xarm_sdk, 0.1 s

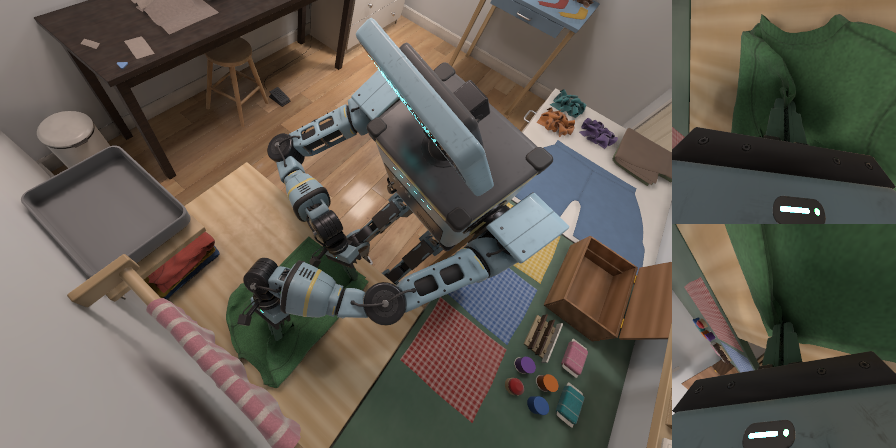R 329 62 785, -17 62 -77, 20 -74 -64, 3. L 620 90 784, 15 57 -81, 23 -81 -54, 3. Base. Camera 658 220 1709, -36 -32 -87, -82 56 14
right.set_servo_cartesian([329.0, 62.1, 785.1, -139.9, 0.2, 15.0])
right.set_gripper_position(20)
left.set_servo_cartesian([619.5, 90.5, 784.3, -146.3, -14.5, 6.3])
left.set_gripper_position(27)
base.move(0.0, 0.0, 0.0)

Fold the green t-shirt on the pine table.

right.set_servo_cartesian([330.1, 60.8, 785.4, -139.6, 0.2, 14.9])
right.set_gripper_position(0)
left.set_servo_cartesian([620.0, 89.3, 784.1, -146.3, -14.6, 6.3])
left.set_gripper_position(25)
